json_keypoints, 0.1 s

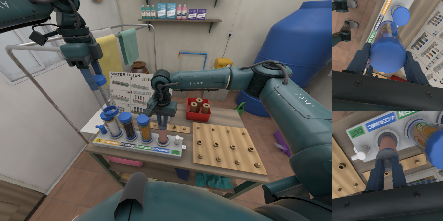R 443 -77 180, 0 1 -100, 49 87 0, 14. L 506 135 378, 0 0 -100, 99 -11 0, 57. Base. Head -13 42. Camera 111 -19 560, 72 -16 -67, -22 -98 0
{"right": {"points": [443.3, -77.9, 299.6, 434.7, -92.1, 179.5, 451.5, -62.3, 179.7]}, "left": {"points": [506.3, 135.0, 497.7, 544.4, 130.3, 377.7, 467.7, 139.0, 377.8]}, "base": [0.0, 0.0, 0.000], "head": [-0.224, 0.733]}

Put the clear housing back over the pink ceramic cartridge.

{"right": {"points": [443.3, -77.8, 297.6, 431.2, -98.3, 177.5, 455.0, -56.0, 177.7]}, "left": {"points": [506.5, 135.0, 498.0, 539.8, 130.9, 378.0, 472.7, 138.4, 378.1]}}
